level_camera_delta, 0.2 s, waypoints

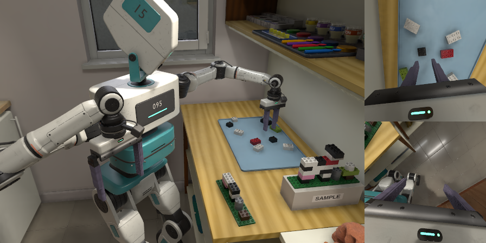R -187 512 628, 0 100 0, -64 0 -77, 128. L 454 700 1294, -1 100 0, -92 -1 -39, 43. Base. Camera 775, -1 45 89, 100 2 0

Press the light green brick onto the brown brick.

R500500500500500500500 L537505549501498499500 B500500500
